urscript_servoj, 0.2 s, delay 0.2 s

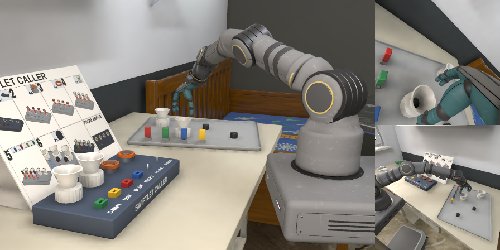R joints 48 64 -32 48 54 43 -40, 407 -549 97, 0 0 -100, 71 -71 0, 71, tips 12 -2 104, 20 81 106, 6 81 105. Torso joints 532. Base. Camera 314 853 395, 5 -97 -24, -100 -6 1
servoj([0.8344, 1.1228, -0.5634, 0.8300, 0.9353, 0.7492, -0.6989])
rq_move(31)
set_thumb([0.012, -0.002, 0.104])
set_index([0.020, 0.081, 0.106])
set_middle([0.006, 0.081, 0.105])
set_torso([0.532])
set_base([0.000, 0.000, 0.0000])

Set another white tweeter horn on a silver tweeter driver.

servoj([0.8400, 1.1536, -0.5340, 0.8495, 0.9515, 0.6987, -0.7329])
rq_move(54)
set_thumb([0.012, 0.003, 0.104])
set_index([0.020, 0.078, 0.106])
set_middle([0.006, 0.076, 0.105])
set_base([0.000, 0.000, -0.0002])
